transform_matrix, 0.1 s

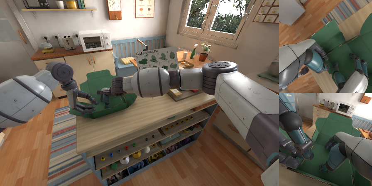R 806 18 26, 2 31 -95, 99 10 5, 74, tips 22 11 153, 30 105 155, 6 106 154. L 734 75 98, 2 -73 -69, 14 -68 72, 15, tips 21 -40 153, 30 -75 154, 5 -75 155. Base. Head -19 38. Camera 204 -29 551, 75 -26 -61, -33 -95 0
right matrix: -0.113 0.993 0.019 0.806 0.945 0.102 0.310 0.018 0.306 0.053 -0.950 0.026; gripper: 0.074; thumb: 0.022 0.011 0.153; index: 0.030 0.105 0.155; middle: 0.006 0.106 0.154
left matrix: 0.990 0.138 0.020 0.734 0.109 -0.679 -0.726 0.075 -0.086 0.722 -0.687 0.098; gripper: 0.015; thumb: 0.021 -0.040 0.153; index: 0.030 -0.075 0.154; middle: 0.005 -0.075 0.155
base: 0.000 0.000 0.000
head: -0.331 0.661

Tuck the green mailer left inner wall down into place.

right matrix: -0.110 0.994 0.020 0.806 0.945 0.098 0.313 0.018 0.309 0.054 -0.949 0.007; gripper: 0.072; thumb: 0.020 0.014 0.154; middle: 0.005 0.106 0.155
left matrix: 0.989 0.146 0.013 0.744 0.109 -0.674 -0.730 0.075 -0.098 0.724 -0.683 0.093; gripper: 0.016; index: 0.031 -0.080 0.155
head: -0.330 0.661
